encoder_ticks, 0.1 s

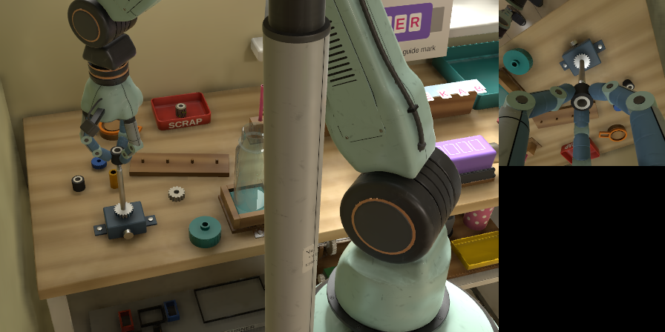R joints -24 21 108 -4 45 12, 415 187 181, 0 0 -100, 97 25 0, 18, tips 0 -17 146, 15 8 146, -15 8 146. Torso joints 289. Base. Camera -378 503 889, 60 -45 -66, -56 -83 5
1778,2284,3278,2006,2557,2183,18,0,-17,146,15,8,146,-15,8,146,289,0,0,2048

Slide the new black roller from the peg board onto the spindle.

1778,2300,3288,2001,2528,2188,4,0,-9,142,5,2,141,-5,2,141,289,0,0,2048
